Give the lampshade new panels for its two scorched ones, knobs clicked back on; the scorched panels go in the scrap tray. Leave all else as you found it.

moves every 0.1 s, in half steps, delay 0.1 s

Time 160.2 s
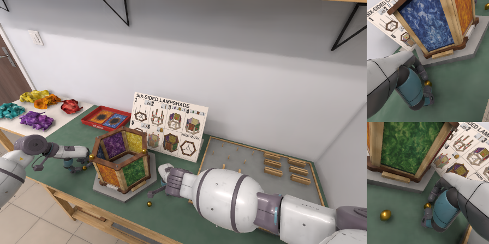C538 R489683357498600505470495595009t524537633i526578635m508555593e580577268 L385682378504600503420505440006t524462633i527425635m509446593e335641255

Rt500503500i500496500 Lt500499499i500501499
Rt500503500i500496500 Lt501494497i501506497m500500497
Rt500501499i500499499 Lt501489495i502510494m500501496
Rt501505497i501494497m500500497 Lt501487495i502512494
Rt501511495i502490495m500499496 Lt501486495i502513494m500500496
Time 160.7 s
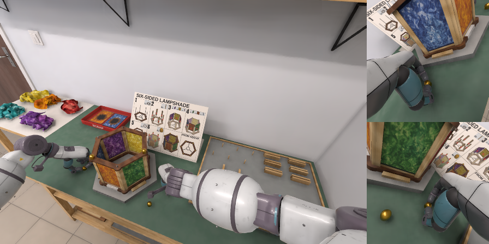C538 R489683356498600505470494595005t524539633i527574635m508555593e580577268 L385682378504600503420505440003t524461633i527428635m509446590e335641255

Rt501512494i502488494 Lm500500496
R500496500t501513495i502488495m500500496 L500498500m500500496
R502480499i502488494m500500496 L500486500m500500496
R503456500m500500496 L498468501
R504424499t502513494m500500496e521454497 L498446501t502487494m500500496
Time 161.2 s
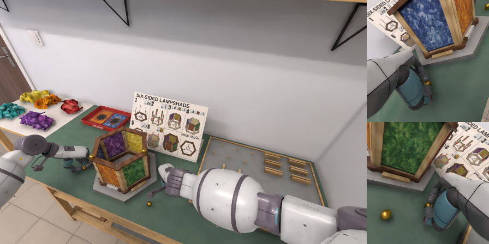C538 R489680356499600505471494595003t524540633i527573635m509554586e582575267 L385680378504600503420505440002t524460633i527428635m509446584e334640255

R506404498e526442496 L497430500
R505394496m500500496e526440491 L496418501m500499497
R505392496 L494416500
R506392498m500501497 L496416501
R504394499 L496416501m500499499
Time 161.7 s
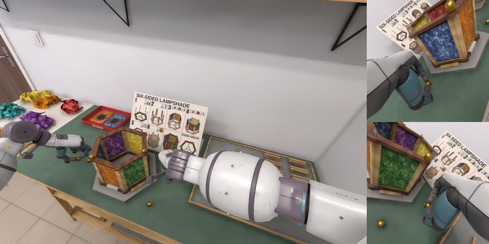C538 R490653356498600506471494595003t524540633i527573635m509554581e588560264 L384659378504600504420506440003t524460633i527428635m509445579e331638260

R496394511 L496414501
R485400526e502458524 L497414503
R468422552 L504414505
R452446573 L517418507
R441474585 L535432512
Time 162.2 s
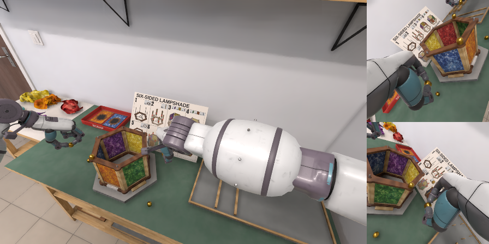C538 R486628363498600506471494595003t524540633i527573635m509555580e587553273 L384636378504600504420506440003t524460633i527428635m509445579e328635271

R440490589 L553448518
R438500588e443516594 L569470519
R438500588e442512589 L581486520
R443502581e443512578 L578498520
R449508570 L569506519
